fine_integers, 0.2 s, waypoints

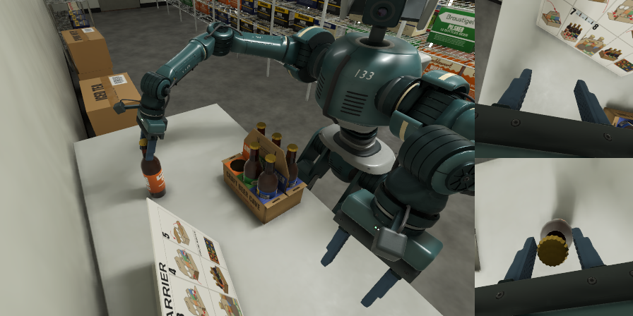R 659 -216 990, 32 1 -95, 2 -100 0, 50. L 506 392 1121, 31 2 -95, 11 -99 2, 61. Base. Camera 743 464 1507, -39 -65 -65, -86 51 1
65899,-21603,99046,-30961,-289,-5116,5033,50582,39181,112095,30945,1736,5008,6119,0,0,0

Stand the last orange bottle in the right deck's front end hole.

65831,-21623,98996,-30996,-288,-5006,5033,50538,39144,112079,30910,1717,5046,6202,-21,-40,-2
